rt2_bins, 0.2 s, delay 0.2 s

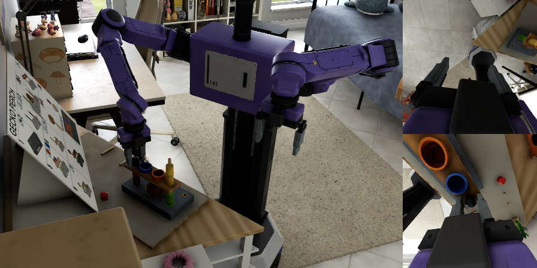R 524 -143 142, 0 -1 -100, 87 -50 1, 34. L 491 310 367, -3 0 -100, -1 -100 0, 94. Base. Camera 1389 582 1006, -72 -40 -56, -51 86 3

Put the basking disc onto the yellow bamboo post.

0 112 102 119 129 128 128 163 128 128 128 128 128 128 0 128 128 128
